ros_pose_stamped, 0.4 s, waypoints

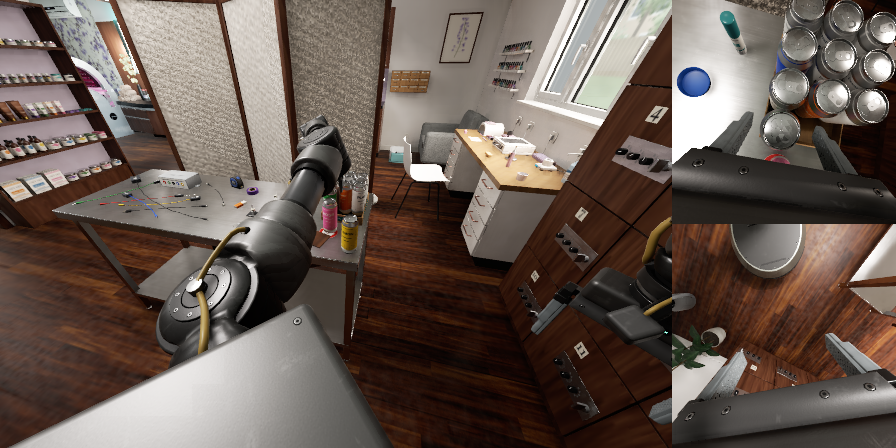R 457 15 253, 0 0 -100, 0 100 0, 110. L 524 826 149, 31 31 -90, 71 -70 0, 83. Camera 96 76 572, 42 70 -58, 86 -52 0
right_pose: {position: {x: 0.4573, y: 0.0155, z: 0.2531}, orientation: {x: 0.000, y: -1.000, z: 0.001, w: 0.000}}
right_gripper: {position: 0.1100}
left_pose: {position: {x: 0.5245, y: 0.8263, z: 0.1487}, orientation: {x: -0.900, y: -0.375, z: -0.207, w: 0.086}}
left_gripper: {position: 0.0827}

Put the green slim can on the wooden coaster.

right_pose: {position: {x: 0.4567, y: 0.0150, z: 0.2534}, orientation: {x: 0.000, y: -1.000, z: 0.000, w: 0.000}}
left_pose: {position: {x: 0.5230, y: 0.8272, z: 0.1267}, orientation: {x: -0.899, y: -0.375, z: -0.207, w: 0.086}}
left_gripper: {position: 0.0467}
